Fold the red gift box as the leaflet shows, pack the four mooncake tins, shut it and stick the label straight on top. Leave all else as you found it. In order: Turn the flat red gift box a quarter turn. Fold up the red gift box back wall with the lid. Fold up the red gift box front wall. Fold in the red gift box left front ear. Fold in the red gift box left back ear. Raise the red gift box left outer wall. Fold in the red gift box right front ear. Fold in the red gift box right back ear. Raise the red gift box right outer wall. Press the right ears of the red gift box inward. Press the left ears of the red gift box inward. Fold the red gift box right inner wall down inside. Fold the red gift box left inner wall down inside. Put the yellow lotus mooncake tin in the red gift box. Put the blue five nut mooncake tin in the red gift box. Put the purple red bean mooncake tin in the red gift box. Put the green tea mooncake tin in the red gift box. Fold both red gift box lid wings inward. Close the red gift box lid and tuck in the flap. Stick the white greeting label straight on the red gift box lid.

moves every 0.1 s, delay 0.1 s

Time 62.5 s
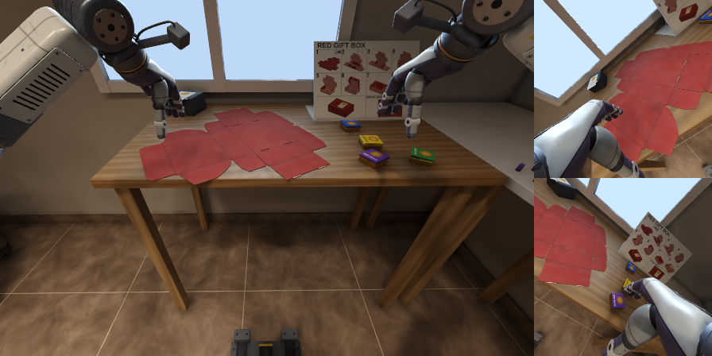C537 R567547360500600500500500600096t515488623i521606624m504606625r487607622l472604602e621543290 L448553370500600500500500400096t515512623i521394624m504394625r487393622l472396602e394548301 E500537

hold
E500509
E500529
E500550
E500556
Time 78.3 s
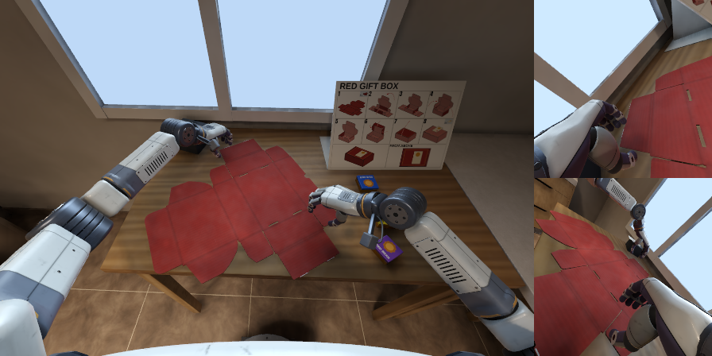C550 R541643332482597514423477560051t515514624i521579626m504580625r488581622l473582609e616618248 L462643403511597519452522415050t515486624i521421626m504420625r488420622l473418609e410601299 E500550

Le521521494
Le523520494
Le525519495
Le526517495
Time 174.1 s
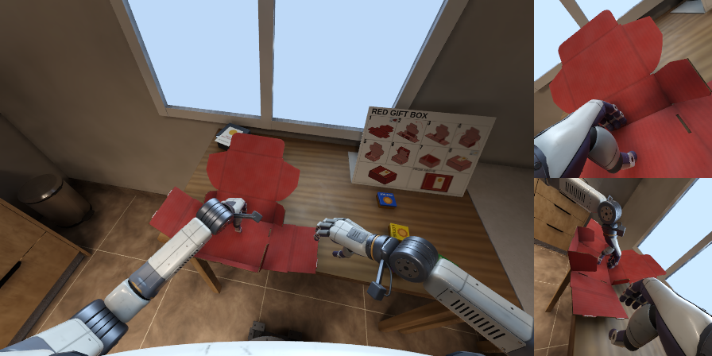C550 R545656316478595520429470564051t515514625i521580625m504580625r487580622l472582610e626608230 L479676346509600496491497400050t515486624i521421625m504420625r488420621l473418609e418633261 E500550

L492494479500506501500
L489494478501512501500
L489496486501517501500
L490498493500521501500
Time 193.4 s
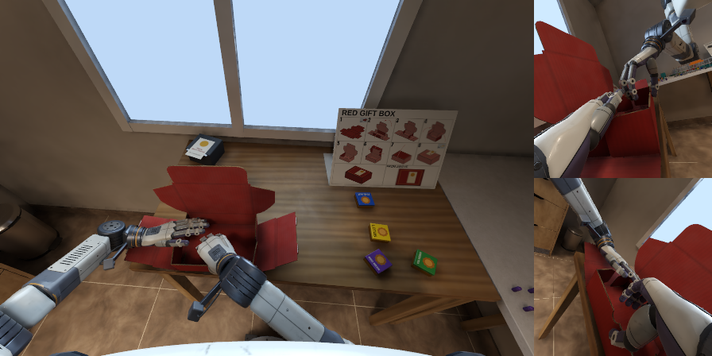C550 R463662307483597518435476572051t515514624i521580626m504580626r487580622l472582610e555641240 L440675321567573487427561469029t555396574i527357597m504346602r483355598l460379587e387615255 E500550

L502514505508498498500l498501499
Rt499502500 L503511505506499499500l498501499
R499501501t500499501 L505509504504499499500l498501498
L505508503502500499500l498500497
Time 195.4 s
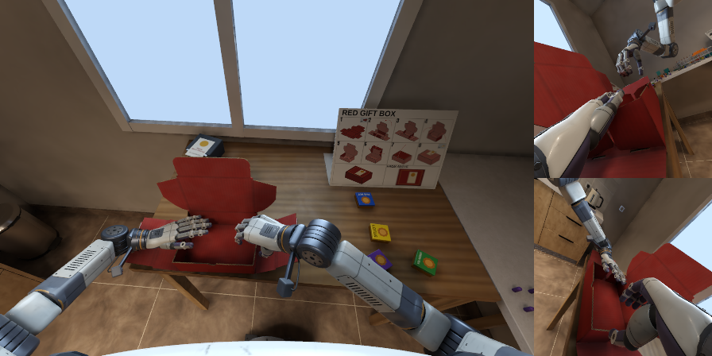C550 R494647312474596512414471542051t515514625i521580626m504580626r487580622l472582610e595631256 L442678323568573498429565474030t556397575i527357597m504346602r483355598l461375583e389618252 E500550

R556499516500481502500 Ll499503504
R557501516500481503500 L500504500t500500499
R556503514500483503500 Ll499503504
R556507511501487505500 Lt499499500
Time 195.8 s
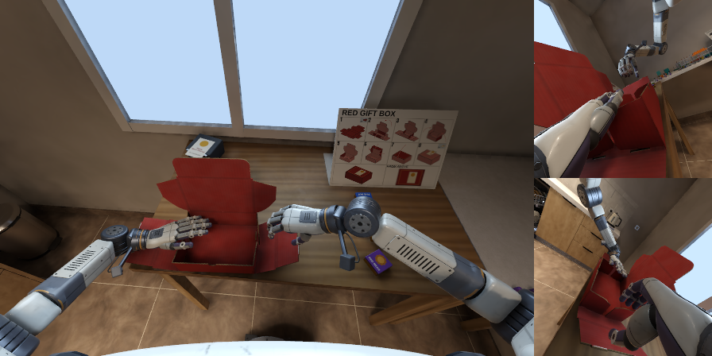C550 R516646318469595506407469519051t515514625i521580626m504580626r487580622l472582610e617613262 L442678323568573498429565474030t556396574i527357597m504346602r483355598l460377584e389618252 E500550

R555513505501492507500
R546515501501496507500 Lt500500501
R526511500 Ll498502502
hold
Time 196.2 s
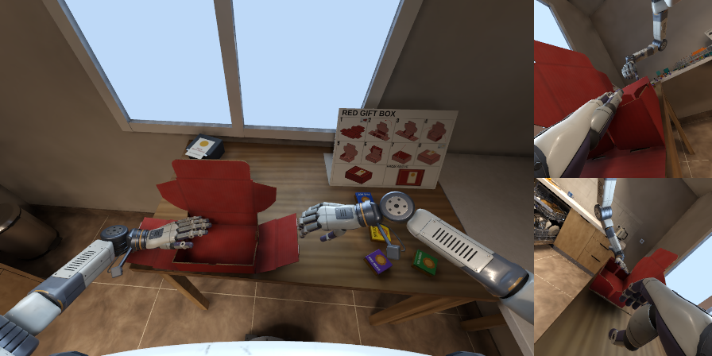C550 R538651320460592503408460507051t515514625i521580626m504580626r487580622l472582610e626606254 L442678323568574499429565475029t556396574i527357597m504346602r483355598l461378586e389618252 E500550

Lt501501500
hold
Lt499500500
Ll499501501
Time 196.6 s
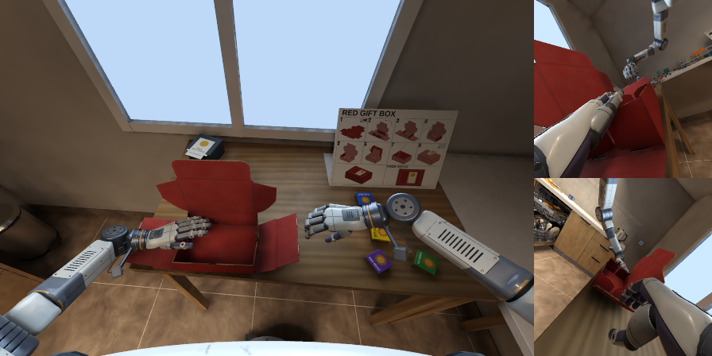C550 R539651320460592503409460506051t515514625i521580626m504580626r487580622l472582610e626606254 L442678323568573499429565475029t556396574i527357597m504346602r483355598l460378586e389618252 E500550

R499500500 Lt502501500
R498500499 Lt501501500
hold
Lt503501501
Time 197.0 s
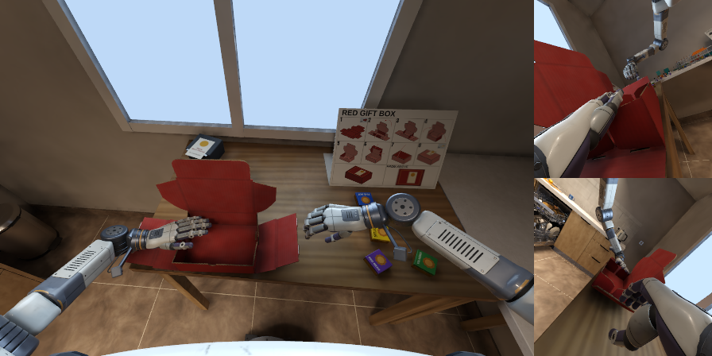C550 R539651320460592503408460506051t515514625i521580626m504580626r487580622l472582610e626606254 L442678323568573498429565474030t556397574i527357597m504346602r483355598l460377585e389618252 E500550

Lt504501501
Lt503501501
Lt496499500
hold
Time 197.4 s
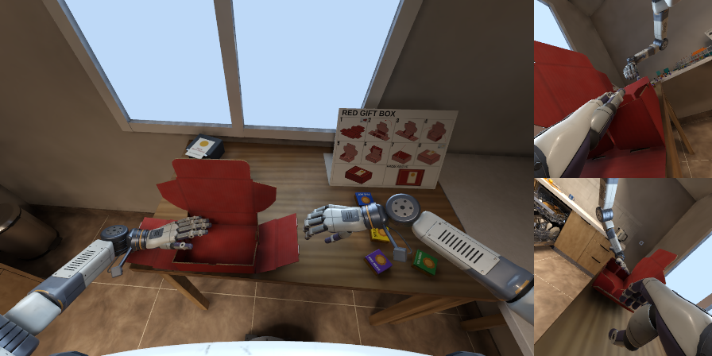C550 R539651320460592503408460506051t515514625i521580626m504580626r487580622l472582610e626606254 L442678323568574498429565474031t560398574i527357597m504346602r483355598l460377585e389618252 E500550

Lt495498500
R498512502499500502500 Lt497499500
R495532502500500504500 Lt499500500l499501501
R487534502500500505500
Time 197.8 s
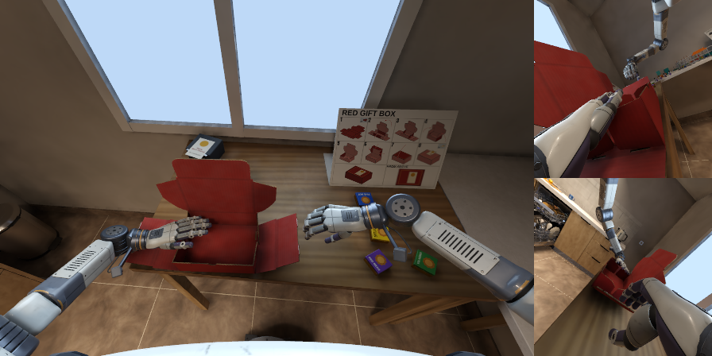C550 R538652320460592503409460506051t515514625i521580626m504580626r487580622l472582610e625606254 L442678323568573498429565475029t554396574i527357597m504346602r483355598l460377585e389618252 E500550

R477514502 Lt499500500
R469491503 Lt501501501
R465483502 Lt502501501
R462485501 Lt502501501l499502502
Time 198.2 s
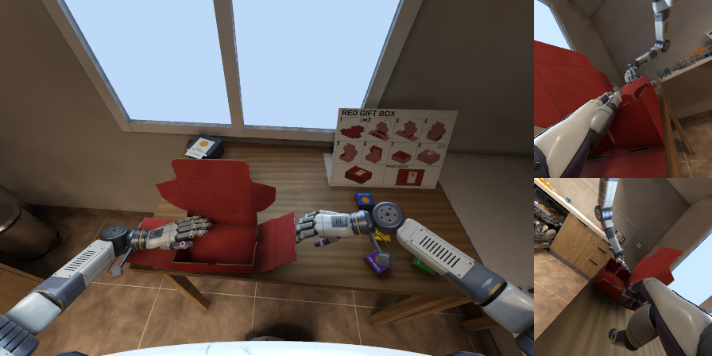C550 R531658320455589503411455506049t515514625i521580626m504577625r487580622l472582610e619613255 L442678323568574498429565474028t553395574i527357597m504346602r483355598l460377585e389618252 E500550

R462489501m501503501 Lt501500500
R461493502m501504501 Lt499500500
R462497501 Lt497499500
R461500501499499499500
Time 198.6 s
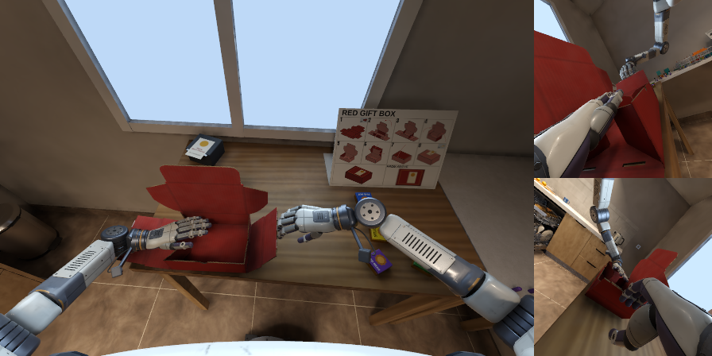C550 R518652321455589504411455506050t515514625i521580626m504580625r487580622l472582610e615616260 L442678323568573498429565474029t555396574i527357597m504346602r483355598l459378586e389618253 E500550

R461503501 Ll501500501
R462504502500500500500m500499500 Lt498500500
R464505502500500502500 Ll501500501
R467510502500500504500m500499499 Lt499500500l501502503
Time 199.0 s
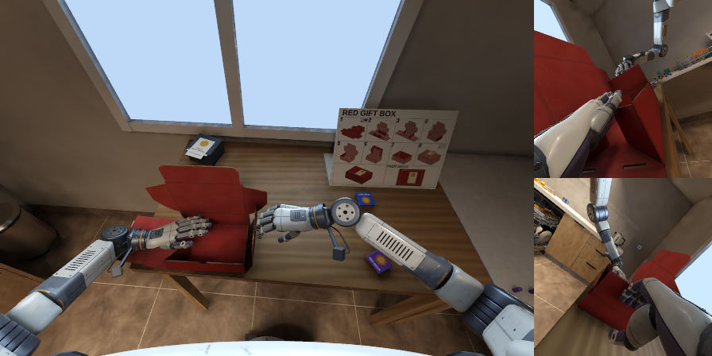C550 R504653321455589503411455506051t515514625i521580626m504581626r487580622l472582610e606620266 L442678323568573498429565474028t552395574i527357597m504346602r483355598l460377585e390618252 E500550

R470517502500500505500 Lt501500500l501503504
R476520503 Lt502500500
R482521504500500499500 Lt501500500l500504503
R488520504500500492500i500502500 Lt499500500l500504503
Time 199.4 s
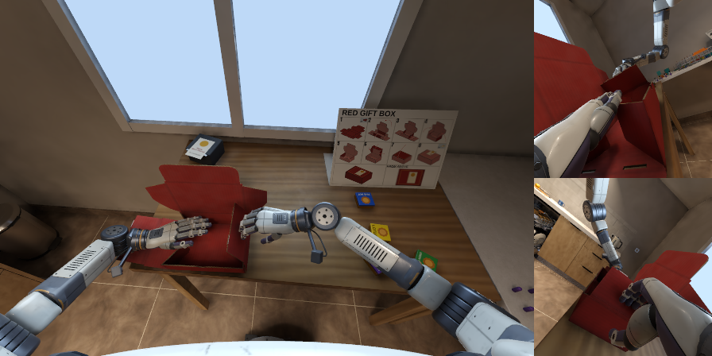C550 R491658322450586503414450506050t515514625i521579626m504580625r487580622l472582610e595627268 L442678323568573498429565474028t552395574i527357597m504346602r483355598l461378586e389618253 E500550

R490517504500500485500 Ll499499498
R493515503499500480500i499501500m499500501 Ll499498497
R493516503498500478500 Ll500499498
R495518502498501477500 Lt501500500l500500499
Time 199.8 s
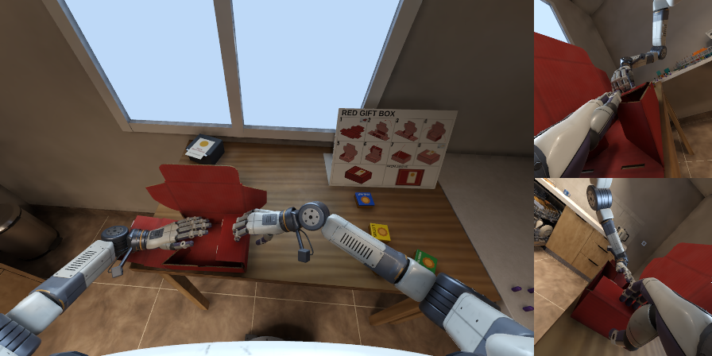C550 R488662323462592503408462505050t515514625i521580625m505579623r487580622l472582610e592625274 L442678323568573498429565473028t551395574i527357597m504346602r483355598l460378586e389618253 E500550

R496519502498501476500m499501503 Lt502501500
R498512502498501481500 Lt501500500l500499500
R500506501499500488500m500498501 Ll500499500
Lt501500501l500500501
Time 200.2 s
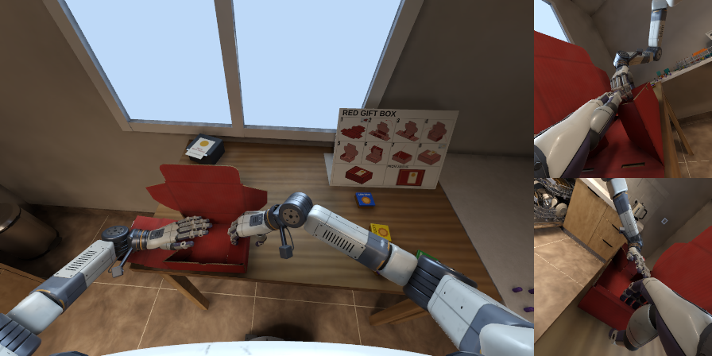C550 R487667323488599501401488507052t515514625i521581625m503582626r487580622l472582610e587623281 L443678322568573497429565473028t551395574i527357597m504346602r483355598l460377584e390618252 E500550

Ri500498500m500497501 Ll500500501
Rm500497500 Lt499500500
Lt498500500l499501501
Rm501497499 Ll499501501
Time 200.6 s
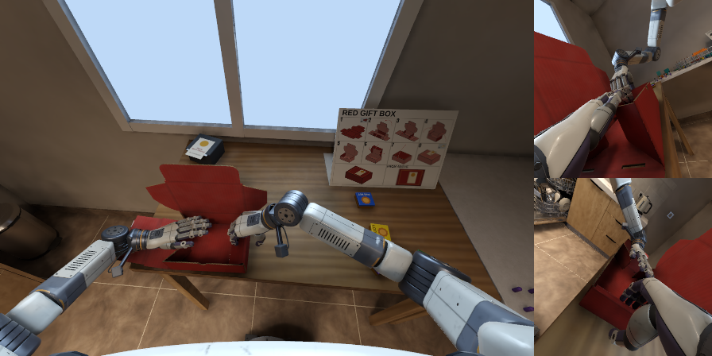C550 R487667323492600501401492506052t515514625i521581626m503581627r487580622l472582610e585623282 L442678323568573498429565474028t552395575i527357597m504346602r483355598l461375583e390618252 E500550

R502503501t500505500i500499500r500495500l500496500
R501504501500501499500i500500499 Lt501500500l499502502
R499506500i500501500m500498499r500495500
R498507500499501498500t500504500i500501500r500501500l500497500
